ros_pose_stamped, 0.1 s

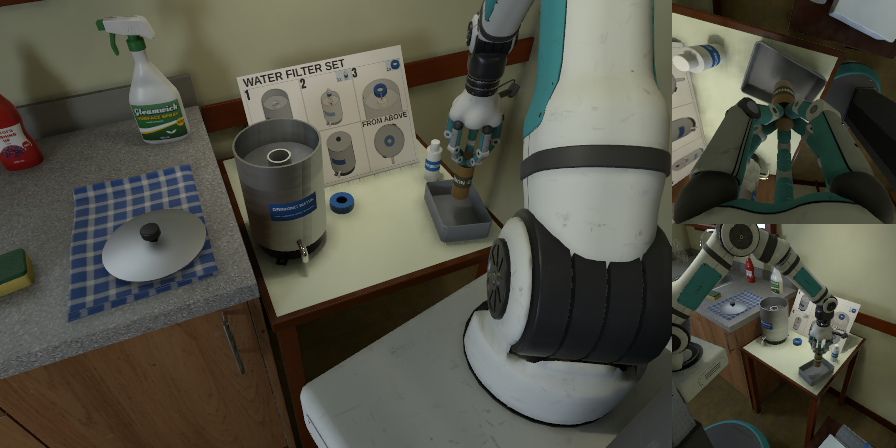R 485 -362 175, 0 0 -100, -60 80 0, 14, tips 0 -15 146, 15 -4 146, 9 13 146, -9 13 146, -14 -4 146. Base. Camera -35 282 741, 62 -38 -69, -55 -84 -4
pose: {position: {x: 0.4851, y: -0.3625, z: 0.1754}, orientation: {x: 0.315, y: -0.949, z: -0.002, w: 0.000}}
gripper: {position: 0.0144}
thumb: {thumb_x: 0.0000, thumb_y: -0.0146, thumb_z: 0.1455}
index: {index_x: 0.0145, index_y: -0.0042, index_z: 0.1460}
middle: {middle_x: 0.0087, middle_y: 0.0129, middle_z: 0.1463}
ring: {ring_x: -0.0089, ring_y: 0.0126, ring_z: 0.1458}
little: {little_x: -0.0142, little_y: -0.0044, little_z: 0.1456}
base: {forward: 0.0000, left: 0.0000, turn_left: 0.000}

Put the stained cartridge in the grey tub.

pose: {position: {x: 0.4850, y: -0.3623, z: 0.1726}, orientation: {x: 0.316, y: -0.949, z: -0.003, w: 0.000}}
gripper: {position: 0.0268}
thumb: {thumb_x: 0.0000, thumb_y: 0.0140, thumb_z: 0.1239}
index: {index_x: -0.0242, index_y: 0.0077, index_z: 0.1102}
middle: {middle_x: -0.0153, middle_y: -0.0210, middle_z: 0.1094}
ring: {ring_x: 0.0149, ring_y: -0.0194, ring_z: 0.1109}
little: {little_x: 0.0226, little_y: 0.0073, little_z: 0.1109}
base: {forward: -0.0001, left: 0.0000, turn_left: 0.000}
